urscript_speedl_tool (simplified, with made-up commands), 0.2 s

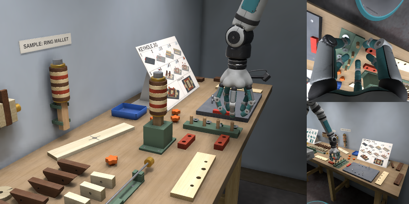R 274 375 1015, 1 100 0, -83 1 -56, 57, tips 0 -44 147, 32 -10 147, 19 27 147, -19 27 147, -32 -10 147. Base. Camera 1309, 0 32 95, 100 1 0

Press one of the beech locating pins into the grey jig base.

speedl(in_tool([0.000, 0.000, 0.000, 0.00, 0.00, 0.00]), a=5)
rq_move(196)
set_thumb([0.000, 0.037, 0.004])
set_index([-0.038, 0.006, 0.004])
set_middle([-0.021, -0.028, 0.004])
set_ring([0.021, -0.028, 0.004])
set_little([0.038, 0.006, 0.004])
set_base([0.000, 0.000, 0.00])
